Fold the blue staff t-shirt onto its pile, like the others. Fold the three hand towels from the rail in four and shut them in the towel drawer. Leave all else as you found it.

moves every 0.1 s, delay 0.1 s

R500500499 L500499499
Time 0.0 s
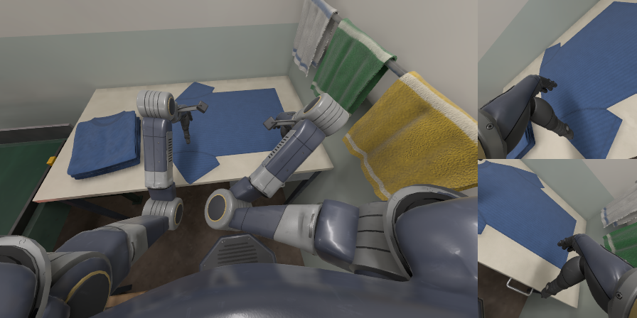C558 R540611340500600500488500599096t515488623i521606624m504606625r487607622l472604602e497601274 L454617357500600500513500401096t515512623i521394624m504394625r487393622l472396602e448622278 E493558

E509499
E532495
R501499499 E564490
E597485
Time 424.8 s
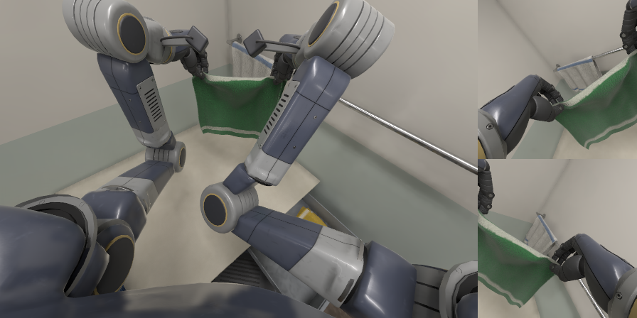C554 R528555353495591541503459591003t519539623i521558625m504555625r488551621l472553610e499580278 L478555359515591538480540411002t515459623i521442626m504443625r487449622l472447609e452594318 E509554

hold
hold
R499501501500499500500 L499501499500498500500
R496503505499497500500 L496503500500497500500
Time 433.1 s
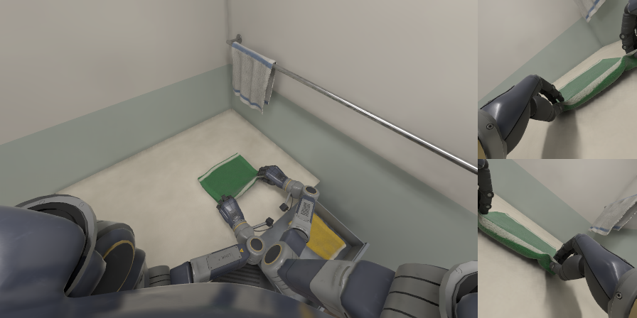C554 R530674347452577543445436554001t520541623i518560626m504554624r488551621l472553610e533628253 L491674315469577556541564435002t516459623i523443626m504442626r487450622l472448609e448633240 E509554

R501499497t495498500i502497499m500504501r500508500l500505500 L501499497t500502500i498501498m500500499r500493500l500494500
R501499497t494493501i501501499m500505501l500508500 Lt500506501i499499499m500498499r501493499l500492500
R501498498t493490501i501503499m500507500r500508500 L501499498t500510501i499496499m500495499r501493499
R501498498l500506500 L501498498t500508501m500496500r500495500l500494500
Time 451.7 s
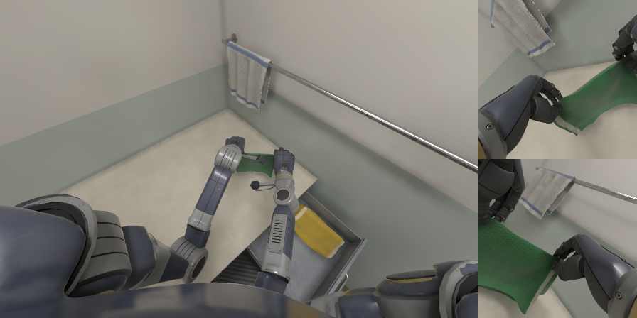C554 R544642351509575566510434574003t520545621i521565627m504562626r487555622l472556609e515620223 L504642357503597524488524404006t513459622i523439626m504438627r487445622l473444610e467633257 E509554

Rt499519491 B492502461
B496501478
B499500494
B500501499
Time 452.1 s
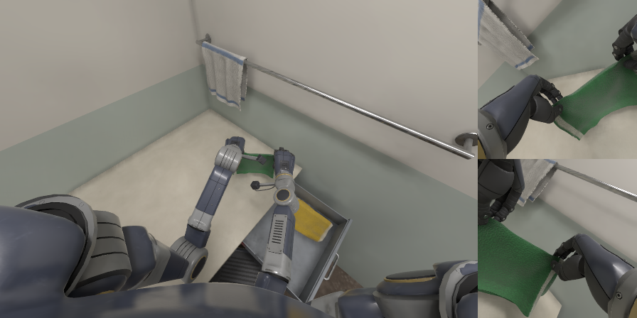C554 R544642352508574566510433574003t520545621i521565627m504563627r487555622l472556609e515621226 L504642358503597524488524404006t514459622i523439626m504438627r487445622l473444610e467633259 E509554

B500500498
B499500496
B499500494
B498501492
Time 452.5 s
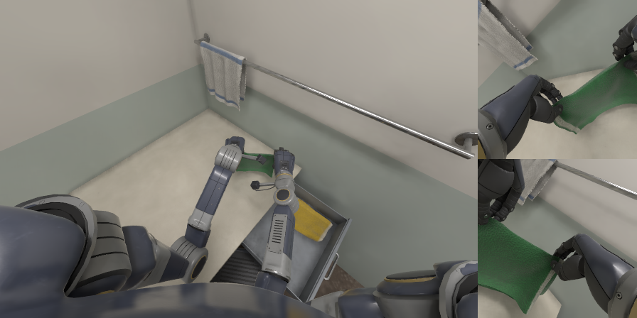C554 R544642351509575566510433574003t519545621i521565627m504563627r487555622l472556609e515621224 L504642358503597524488524404006t514459622i523439626m504438627r487445622l473444610e467633257 E509554

B498501491
B498501490
B498500489
B498500488
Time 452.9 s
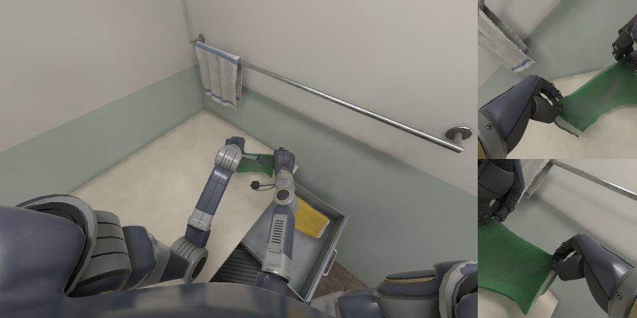C554 R544642352509575566510433574003t519545621i521565627m504563627r487555622l472556609e515621225 L504642358503597524488524404006t514459622i523439626m504438627r487445622l473444610e467633258 E509554

B498501486
B497501485
B497501485
B497501485
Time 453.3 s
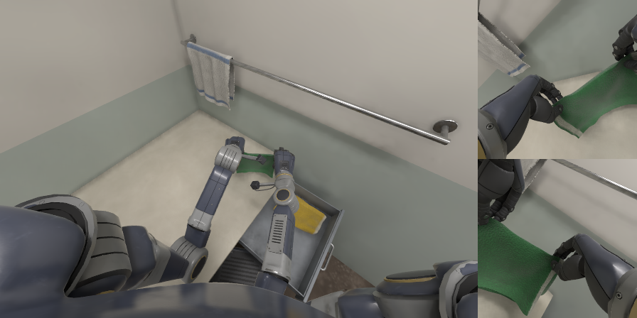C554 R544642352509575566510433574004t519545621i521565627m504563627r487556622l472556609e515621225 L504642358503597524488524404006t514459622i523439626m504438627r487445622l473444610e467633258 E509554

B497501484
B497501483
B497501483
B497501483
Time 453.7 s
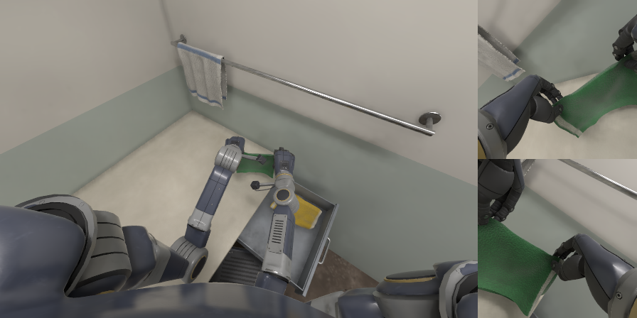C554 R544642352509575566510433574004t519545621i521565627m504563627r487556622l472556609e515621225 L504642358503597524488524404006t515459622i522439626m504438627r487445622l473444610e467633258 E509554

B497501483
B497501483
B497501483
B497501483
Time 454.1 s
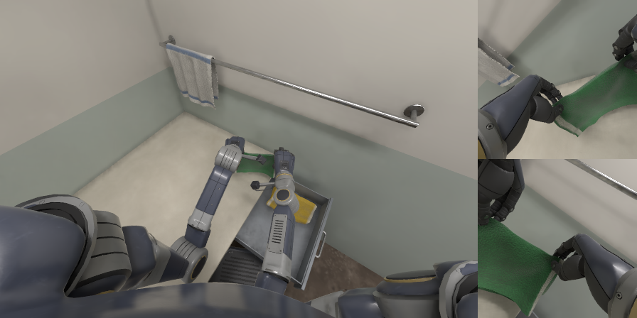C554 R544642352509575566510433574004t519545621i521565627m504563627r487556622l472556609e515621225 L504642358503597524488524404006t515459622i522439626m504438627r487446622l473444610e467633258 E509554

Rm500488495 Ll500501500 B497501484
B497501484
B497501485
Rr501498500 B497501486
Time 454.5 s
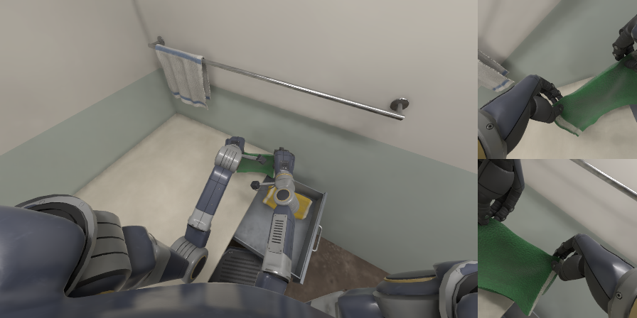C554 R544642352509575566510433574004t518545621i521565627m504563627r487556622l472556609e515621225 L504642358503597524488524404006t515459622i522439626m504438627r487446622l473445610e467633258 E509554

B497500487
Li498519493 B498500488
B498501490
B498501491
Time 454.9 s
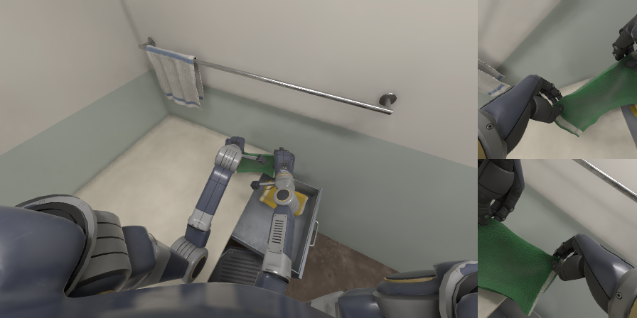C554 R544642352509575566510433574004t518545621i521564627m504563627r487556623l472556609e515621225 L504642358503597524488524404006t516459622i523439626m504438627r487446622l473445610e467633258 E509554

Lm500512495 B498500492
B499500493
B499501495
Lt503476489 B499500496
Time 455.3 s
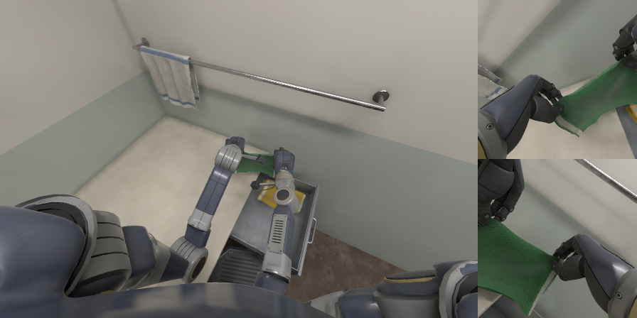C554 R544642352509575566510433574004t518545621i521564627m504563627r487556623l472556609e515621225 L504642358503597524488524404006t516459622i523439626m503439627r487446622l473445610e467633258 E509554

Lr500502500
hold
hold
hold
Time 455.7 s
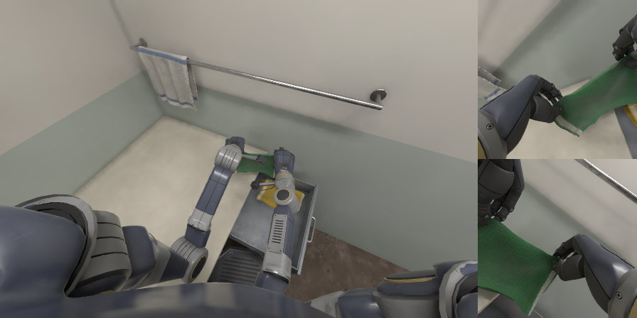C554 R544642352509575566510433574004t518545621i521564627m504563627r487556623l472556609e515621225 L504642358503597524488524404006t516459623i523439626m503439627r487447622l473445610e467633258 E509554

hold
hold
hold
hold
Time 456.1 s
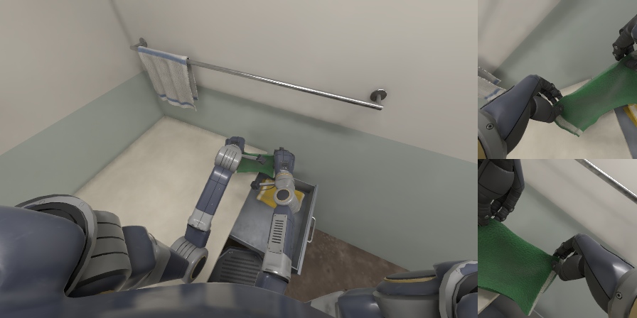C554 R544642352509575566510433574004t518545621i521564627m504563627r487556623l472556609e515621225 L504642358503597524488524404006t516459623i523439626m503439627r487447622l473445610e467633258 E509554

hold
hold
hold
hold
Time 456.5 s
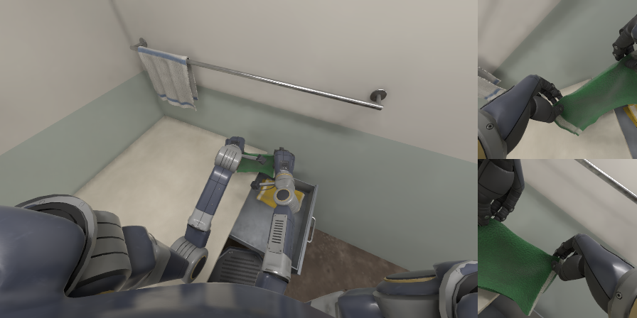C554 R544642352509575566510433574004t518545621i521564627m504563627r487556623l472556609e515621225 L504642358503597524488524404006t516459623i523439626m503439627r487447622l473445610e467633258 E509554

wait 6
B500501499
B501505489
B502512473
B502518459
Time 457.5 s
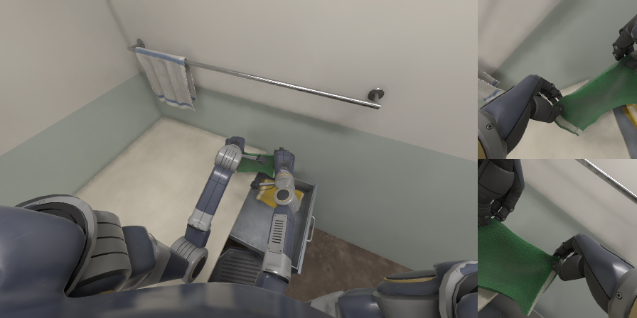C554 R544642352508575566510433574004t518545621i521564627m504563627r487556623l472556609e514621225 L504642358503597524488524404006t516459623i523439626m503439627r487447622l473445610e466633258 E509554

Rl501499500 B502520458
B502515468
B501507485
hold
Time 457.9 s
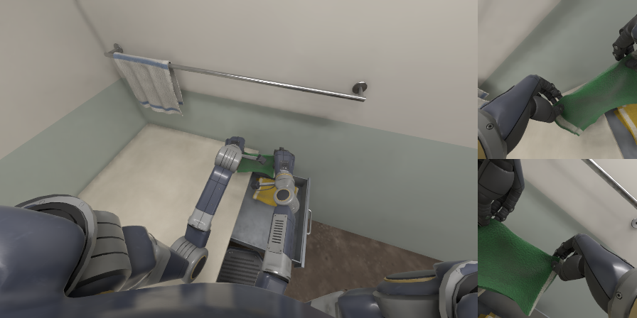C554 R545642352509575566509433574004t517545621i521564627m504563627r487556623l473555609e517621225 L505642358503597524488524404005t517459623i523439626m503439627r487447622l473445610e469633257 E509554

B499499499
B499499496
B498500494
B497500492
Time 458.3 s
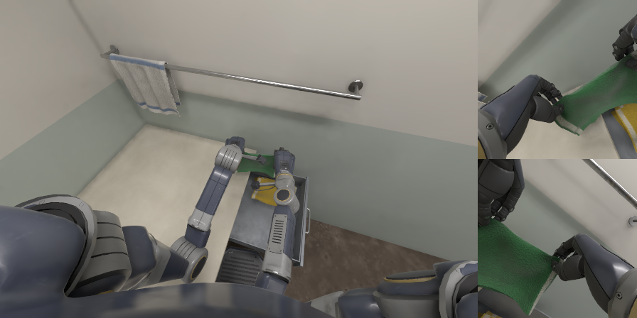C554 R544642352508575566510433574004t517545621i521564627m504563627r487556623l473555609e514621225 L504642358503597524488524404005t517459623i523438626m503439627r487447622l473445610e466633258 E509554

B497501490
B497501489
B496501488
B496500486
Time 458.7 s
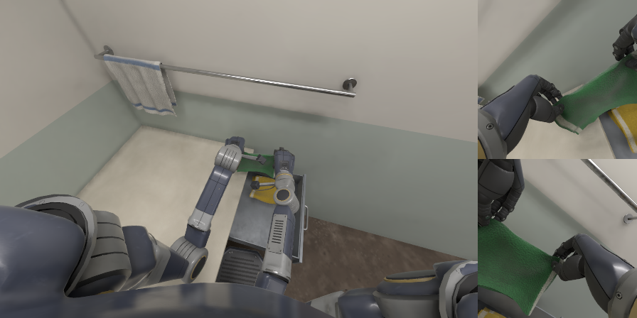C554 R544642352509575566510433574004t517545621i521564627m504563627r487556623l473555609e515621225 L504642358503597524488524404005t517459623i523438626m503439626r487447622l473445610e467633257 E509554

B496501485
B495501484
B495501484
B495501483
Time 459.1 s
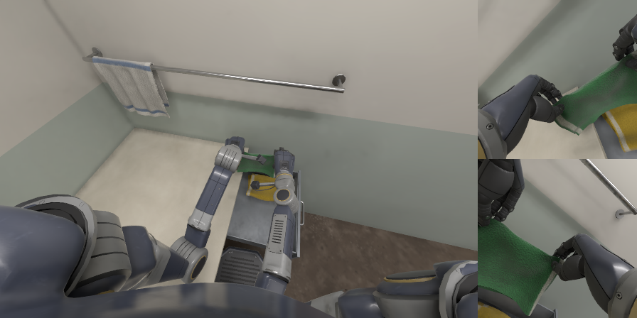C554 R544642352509575566510433574004t517545621i521564627m504563627r487556623l473555609e515621225 L504642358503597524488524404005t517459623i523438626m503439626r487447622l473445610e467633258 E509554

B495501483
B495501483
B495501484
Ri499479492 B495501484
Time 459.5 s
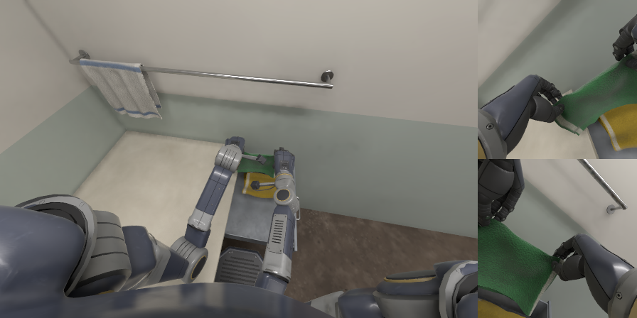C554 R544642352509575566510433574004t517545621i521564627m504563627r487556623l473555609e515621225 L504642358503597524488524404005t518459623i523438626m503439626r487447622l473445610e467633258 E509554

B495500484
B496500485
B496501486
B496501487
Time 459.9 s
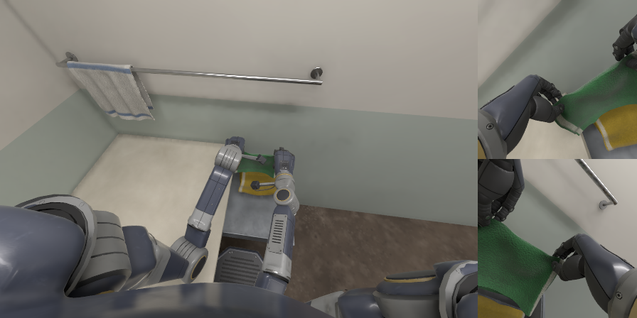C554 R544642352509575566510433574004t517545621i521564627m504563627r487556623l473555609e515621225 L504642358503597524488524404005t518459623i523438626m503440626r487447622l473445610e467633258 E509554

B496501488
B497500490
B498500491
Li497520492 B498500493
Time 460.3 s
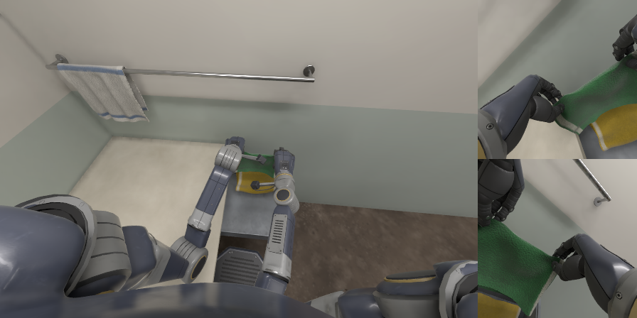C554 R544642352509575566509433574004t517545621i521564627m504563627r487556623l473555609e515621225 L504642358503597524488524404005t518459623i523438626m503440626r487447622l473445610e467633258 E509554

B498501495
B499500497
hold
hold
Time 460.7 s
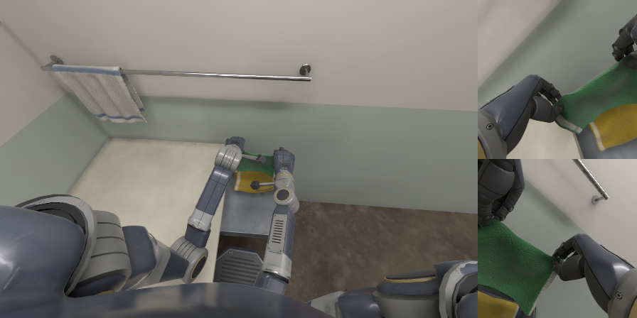C554 R544642352509575566509433574004t517545621i521564627m504563627r487556623l473555609e515621225 L504642358503597524488524404005t517459623i521438626m503440626r487448622l473445610e467633258 E509554

hold
hold
hold
hold
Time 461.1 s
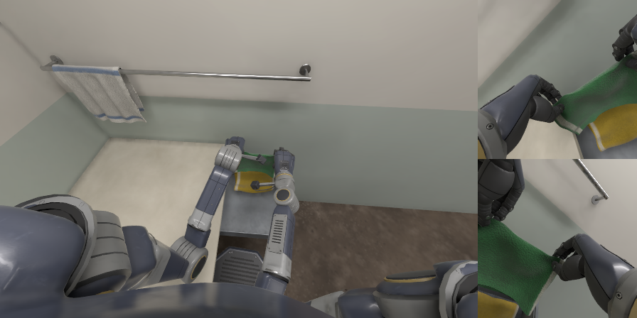C554 R544642352509575566509433574004t517545621i521564627m504563627r487556623l473555609e515621225 L504642358503597524488524404005t517459623i521438626m503440626r487448622l473445610e467633258 E509554

L500499499
hold
hold
hold
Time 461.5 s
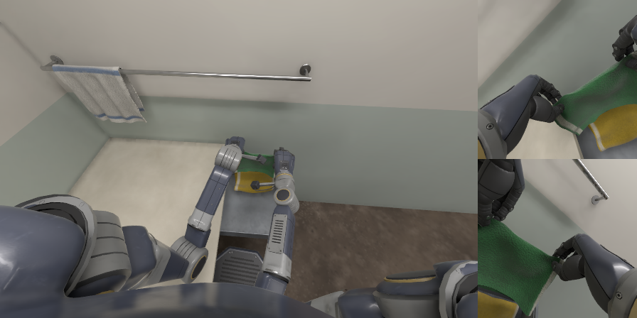C554 R544642352509575566510433574004t517545621i521564627m504563627r487556623l473555609e515621225 L504642358503597524488524404005t517459623i521438626m503440626r487448622l473445610e467633258 E509554

hold
hold
hold
hold
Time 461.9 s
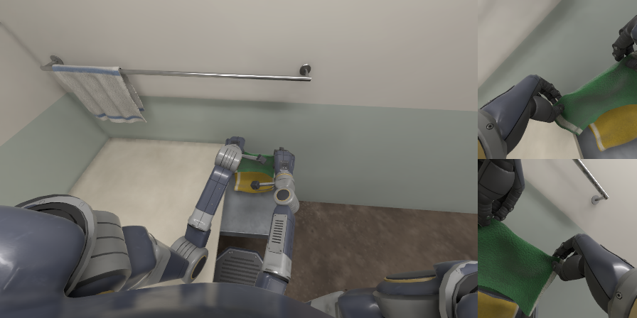C554 R544642352509575566509433574004t517545621i521564627m504563627r487556623l473555609e515621225 L504642358503597524488524404005t517459623i521438626m503440626r487448622l473445610e467633258 E509554

hold
hold
hold
hold
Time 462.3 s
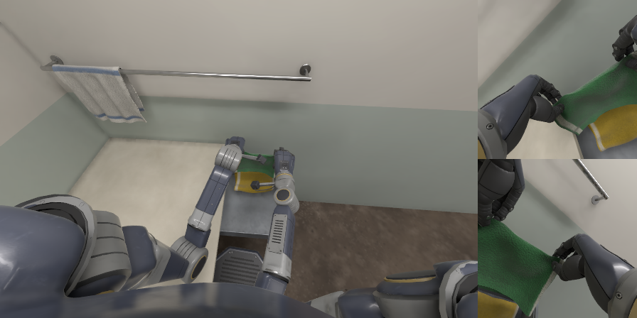C554 R544642352509575566509433574004t517545621i521564627m504563627r487556623l473555609e515621225 L504642358503597524488524404005t517459623i521438626m503440626r487448622l473445610e467633258 E509554

hold
hold
hold
R500501500 L500501499
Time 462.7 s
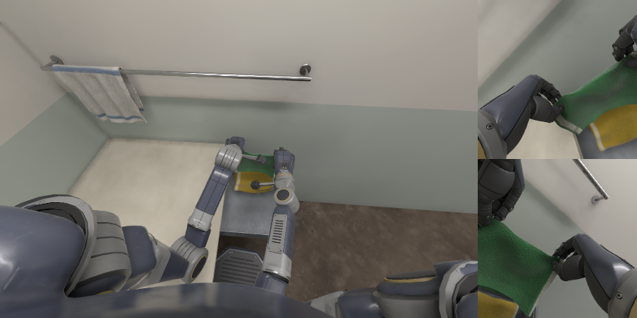C554 R544642352509575566509433574004t517545621i521564627m504563627r487556623l473555609e515621225 L504642358503597524488524404005t517459623i521438626m503440626r487448622l473445610e467633258 E509554

R501504500501500500500e504503501 L501504500501500500500
R501507502502499500500e507505501 L501508501502499500500
R502510503503499500500e509506502 L501510501503499500500
R503512503504499499500e511507502 L502512501503499500500
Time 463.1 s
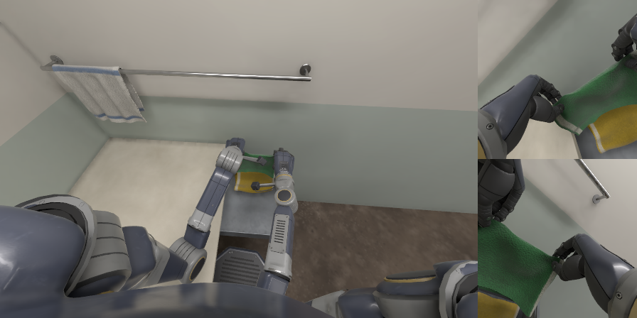C554 R544645353508573568509432572004t517545621i521564627m504563627r487556623l473555609e518622225 L504645359503596526489526404005t517459623i521438626m503440626r487448622l473445610e465633256 E509554

R503513503504499499500e512507502 L503513501503499499500
R503514503503499500500e512507503 L502513501504499499500
R502516503503499500500e506504506 L502515501504499500500
R502517504504499499500e490496513 L501516502504499500500l500501500
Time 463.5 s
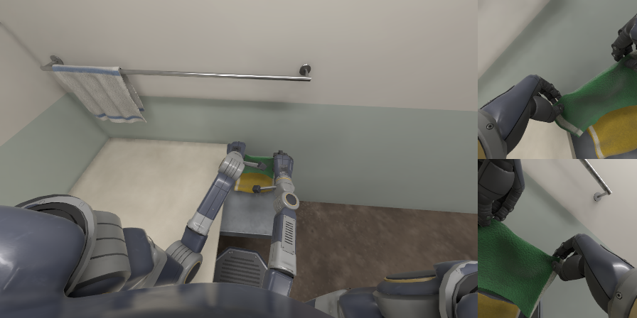C554 R545652355507570572507428569004t517545621i521564627m504563627r487556623l473555609e522625227 L505652360503595531490531406005t517459623i521438626m503440626r487448622l473445610e462634254 E509554

R502517504505500499500 L501517502504499499500
R501517503505500500500 L500518502505499499500
R501517503504499500500 L500519502505499500500
R501518502504500499500 L501519501504500500500
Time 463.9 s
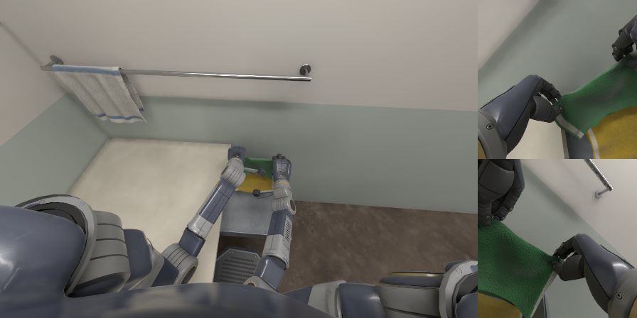C554 R546660357506565576506424565004t517545621i521564627m504563627r487556623l473555609e516622235 L506660361503593537492537408005t517458622i521438626m503440627r487448622l473446610e460634252 E509554

R501518501504500499500 L501518501504500500500
R501518501504500500500 L500518502504500500500
R501517501503500500500 L500517501504500499500
R500516501503500500500 L499516500504500499500
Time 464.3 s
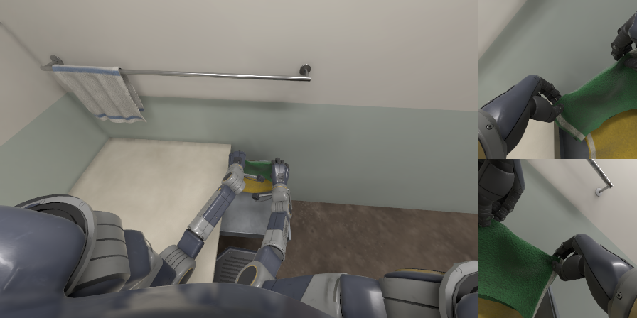C554 R546668358507560579505420560004t517545621i521564627m504563627r487556623l473555609e515621242 L506668363504590543492543410005t517458622i521438626m503440627r487448622l473446610e458634251 E509554

R500515500503500500500 L500515499504500500500
R500514499 L500513499m502511495
R500512498e507504505 L500512499
R500511498501500500500 L499511499501499500500
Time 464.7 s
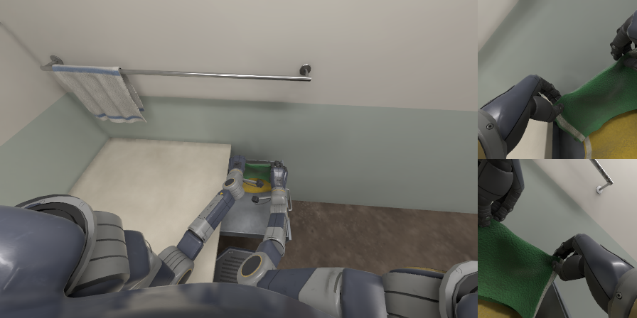C554 R546675358507558581505419558004t517545621i521564627m504563627r487556623l473555609e518622246 L506675363504589546492546411005t518458622i521438626m504439627r487448622l473446610e458634251 E509554

R500510498 L499509499
R500508498 L500507498501500499500
R500505497 L500505497
R500502496 L499503495
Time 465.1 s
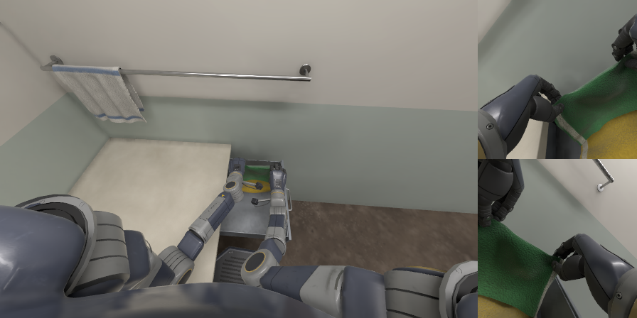C554 R546679358507558581505418558004t517545621i521564627m504563627r487556623l473555609e519623247 L506678362504588547493547412005t518458622i521438626m504439627r487448622l473446610e457634251 E509554

R499501493 L499501493
R499501490 L499501491
R500501489 L499501489
R500500489 L499500488
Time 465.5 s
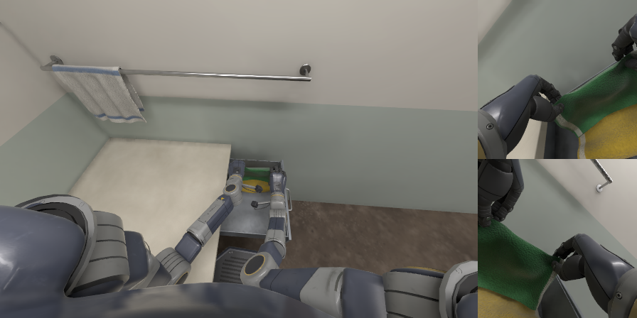C554 R546680354507558581505418558004t517545621i521564627m504563627r487556623l473555609e519623245 L506679359504588547493547412005t518458622i521438626m504439627r487448622l473446610e454634249 E509554

R499500488 L499501488
R499501488 L499501489
R499501489 L499501489
R499502490 L499502490
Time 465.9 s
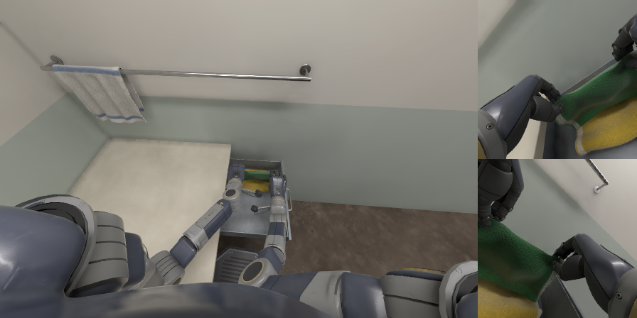C554 R545680350507558581505418558004t517545621i521564627m504563627r487556623l473555609e517623242 L505680354504588547493547412005t518458622i521438626m504439627r487448622l473446610e451634247 E509554

R500502491499500500500 L499502491499500501500
R500502491 L499502491
R500502491499500500500e499500492 L499502491499500500500
R499502491499500500500e499500492 L499502491
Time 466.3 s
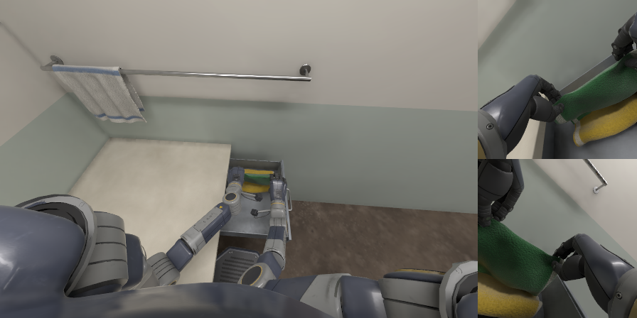C554 R545681346507559580505419559004t517545621i521564627m504563627r487556623l473555609e517623239 L505681350504589545492546411005t518458622i521438626m504439627r487448622l473446610e448634246 E509554

R500502491498500500500e498499493 L499502490499500500500
R499502491e498498495 L499503491
R500502492499501500500e497498498 L500503492499500500500
R500502493e496497500 L500502493
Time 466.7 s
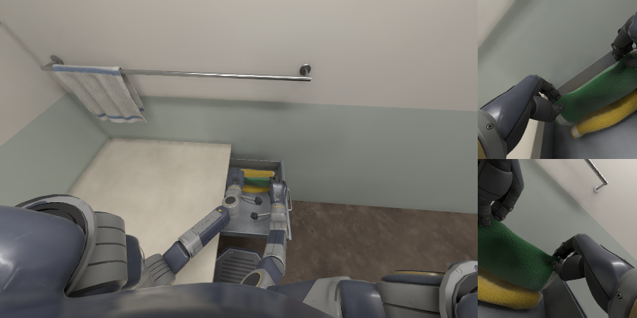C554 R545682343507561579505421561004t517545621i521564627m504563627r487556623l473555609e516622237 L505682347504589544492545411005t518458622i521438626m504439627r487448622l473446610e446634246 E509554

R500501495e496497503 L500500495
Re496497504 L499500497
R500500498
L500500499
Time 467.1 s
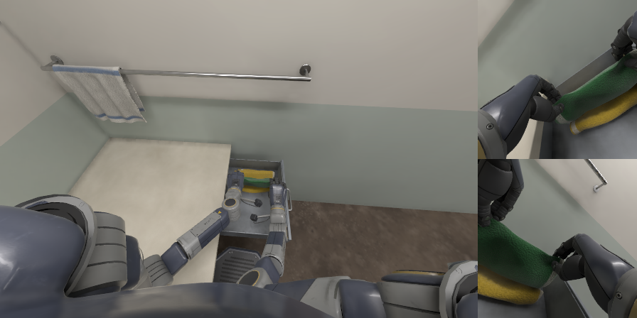C554 R545683341507561579506421561004t517545621i521564627m504563627r487556623l473555609e514621238 L504683346504590544492544411005t518458622i521438626m504439627r487448622l473446610e444634245 E509554

R500499499500500500500
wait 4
L499499500
hold
hold
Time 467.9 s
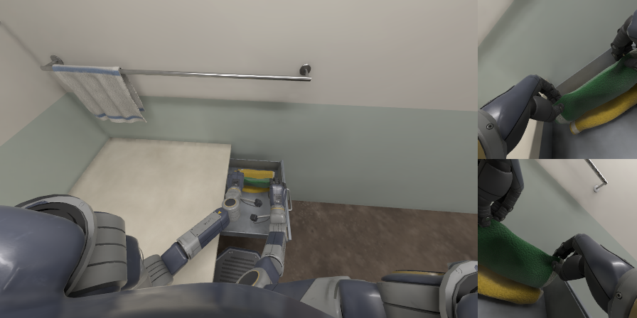C554 R545683341507561579506421561004t517545621i521564627m504563627r487556623l473555609e514621237 L504683346504590544492544411005t518458622i521438626m504439627r487448622l473446610e445634245 E509554

R501500498499500500500 L499501498499500500500
R501501496 L499502496
R500503493498500500500 L499503494498500501500
R500505491497500500500 L499504491496500501500
